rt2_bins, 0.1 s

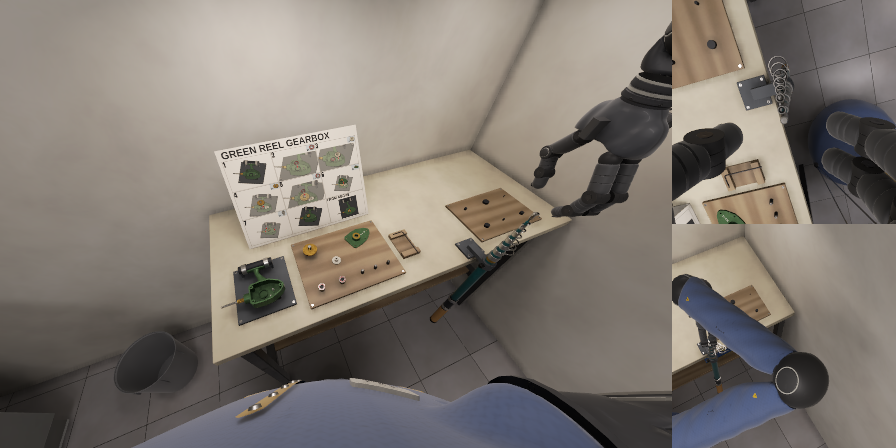R 467 -462 286, 1 0 -100, -100 -1 -1, 62, tips 0 -43 177, 15 41 178, -15 42 178. Base. Camera 131 -9 592, 66 -1 -75, -2 -100 -1

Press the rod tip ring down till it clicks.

0 128 128 133 128 128 128 151 128 128 128 128 128 128 128 128 128 128 128 128
